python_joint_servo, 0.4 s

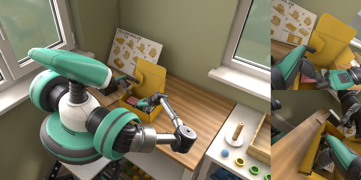R joints 65 38 -79 94 94 -56 -49, 435 -22 817, -3 2 -100, -6 100 2, 75, tips 15 2 124, 24 92 125, 6 92 125, -10 40 66, -21 39 60. L joints 11 44 -22 122 39 -37 77, 496 87 942, 22 -85 -49, -97 -25 1, 96, tips 15 12 123, 24 -103 125, 7 -105 125, -10 -40 66, -21 -39 60. Torso joints 266. Base. Camera -333 -578 1886, 58 46 -67, 61 -79 -1
right.servo_j([1.129, 0.663, -1.379, 1.636, 1.642, -0.973, -0.847])
right.gripper.move(0.075)
right.move_thumb(0.015, 0.002, 0.124)
right.move_index(0.024, 0.092, 0.125)
right.move_middle(0.006, 0.092, 0.125)
right.move_ring(-0.010, 0.040, 0.066)
right.move_little(-0.021, 0.039, 0.060)
left.servo_j([0.185, 0.767, -0.385, 2.134, 0.678, -0.640, 1.349])
left.gripper.move(0.096)
left.move_thumb(0.015, 0.012, 0.123)
left.move_index(0.024, -0.103, 0.125)
left.move_middle(0.007, -0.105, 0.125)
left.move_ring(-0.010, -0.040, 0.066)
left.move_little(-0.021, -0.039, 0.060)
torso.move(0.266)
base.move(0.000, 0.000, 0.000)

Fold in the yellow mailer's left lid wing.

right.servo_j([1.125, 0.650, -1.391, 1.611, 1.636, -0.979, -0.849])
right.gripper.move(0.079)
right.move_thumb(0.014, 0.001, 0.124)
right.move_index(0.023, 0.092, 0.125)
right.move_middle(0.005, 0.099, 0.127)
left.servo_j([0.242, 0.744, -0.409, 2.080, 0.694, -0.649, 1.329])
left.move_index(0.024, -0.106, 0.124)
left.move_middle(0.007, -0.107, 0.125)
left.move_ring(-0.010, -0.040, 0.065)
left.move_little(-0.021, -0.039, 0.059)
